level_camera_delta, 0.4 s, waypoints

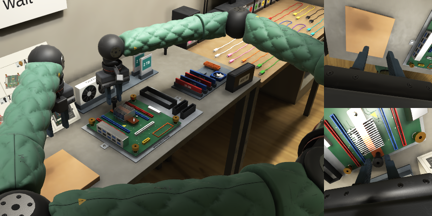R -151 748 1121, 0 100 0, -81 0 -59, 31. L -274 648 819, 1 100 0, 65 -1 76, 42. Camera 823, 2 57 82, 100 -3 0

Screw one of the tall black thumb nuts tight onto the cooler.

R501500500500400500500 L500500500
